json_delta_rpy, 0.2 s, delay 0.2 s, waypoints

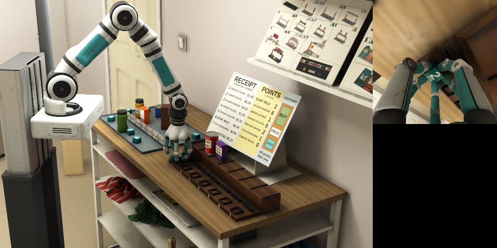R 494 142 41, 0 1 -100, 55 -83 -1, 33, tips 0 -25 146, 23 -7 146, 14 20 146, -14 20 146, -22 -7 146. Base. Camera 746 -1948 1003, -10 93 -36, 99 10 0

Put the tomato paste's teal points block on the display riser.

{"arm": {"position": {"x": -10.0, "y": 9.4, "z": 34.6}, "rotation": {"roll": 0.0, "pitch": -0.3, "yaw": 4.8}, "grip": 0.33, "thumb": {"thumb_x": 0.0, "thumb_y": -10.0, "thumb_z": 0.0}, "index": {"index_x": 9.0, "index_y": -3.0, "index_z": 0.0}, "middle": {"middle_x": 6.0, "middle_y": 8.0, "middle_z": 0.0}, "ring": {"ring_x": -6.0, "ring_y": 7.0, "ring_z": 0.0}, "little": {"little_x": -10.0, "little_y": -3.0, "little_z": 0.0}}}
